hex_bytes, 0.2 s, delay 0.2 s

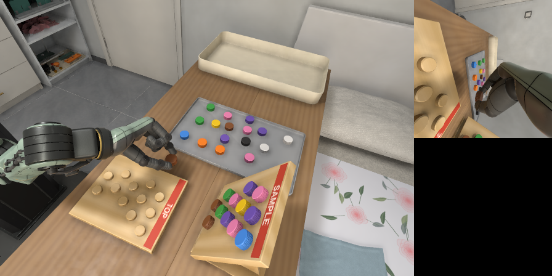R -77 478 336, 75 65 -12, 18 -3 98, 13, tips 20 34 148, 20 78 150, 8 54 76, -13 51 67. Base. Camera 574, 4 76 65, 100 -5 0

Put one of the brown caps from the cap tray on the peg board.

9B678167078A80B7A3FFF800800800800800800800800800800800800800800800
